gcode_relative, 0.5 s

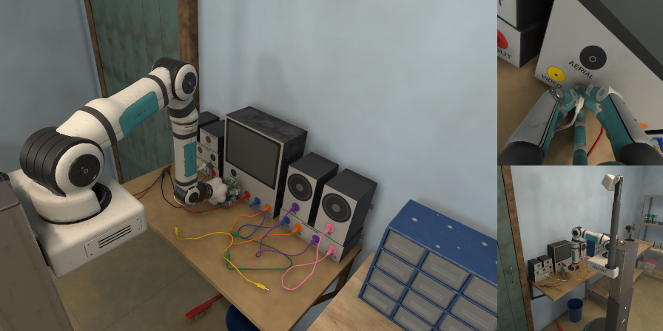R 652 96 46, 91 0 -42, -14 -95 -28, 16, tips 0 -13 147, 14 -4 147, 8 11 147, -13 18 147, -14 -5 147. Base. Camera -96 -623 853, 63 55 -55, 69 -72 7

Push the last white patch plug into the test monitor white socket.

G91 G1 X0.0 Y0.0 Z0.0 A0.0 B0.0 C0.0 S0.0
M100 (thumb) 0.0 9.5 -5.2
M100 (index) -11.8 4.7 -6.9
M100 (middle) -7.3 -9.8 -6.9
M100 (ring) 7.2 -10.1 -6.0
M100 (little) 11.2 3.8 -6.9
